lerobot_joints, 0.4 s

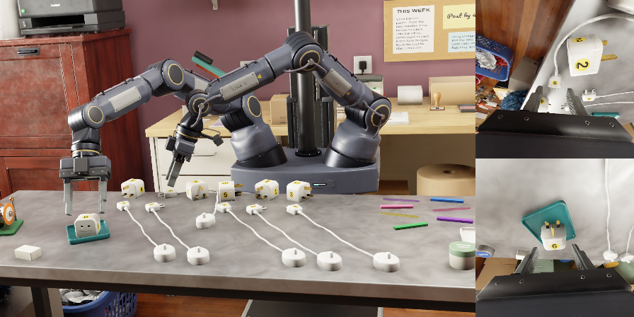R joints 18 55 -5 38 4 55 -39, 728 -419 67, 49 12 -86, -23 97 0, 66. L joints -45 67 13 63 -25 44 -2, 439 -315 50, 17 -39 -90, 92 39 0, 48. Torso joints 410. Camera 1940 282 526, -93 -25 -26, -24 97 -7
{"right_j1.pos": 17.5, "right_j2.pos": 55.1, "right_j3.pos": -4.9, "right_j4.pos": 37.8, "right_j5.pos": 3.8, "right_j6.pos": 55.4, "right_j7.pos": -39.3, "right_grip.pos": 60, "left_j1.pos": -45.2, "left_j2.pos": 66.6, "left_j3.pos": 13.2, "left_j4.pos": 63.4, "left_j5.pos": -25.3, "left_j6.pos": 44.2, "left_j7.pos": -1.8, "left_grip.pos": 44, "t1.pos": 410.4}

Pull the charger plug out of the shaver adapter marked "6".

{"right_j1.pos": 16.2, "right_j2.pos": 48.9, "right_j3.pos": -5.3, "right_j4.pos": 38.0, "right_j5.pos": 3.1, "right_j6.pos": 61.6, "right_j7.pos": -38.1, "right_grip.pos": 60, "left_j1.pos": -45.5, "left_j2.pos": 59.3, "left_j3.pos": 14.6, "left_j4.pos": 64.5, "left_j5.pos": -23.7, "left_j6.pos": 50.6, "left_j7.pos": -2.5, "left_grip.pos": 44, "t1.pos": 410.2}
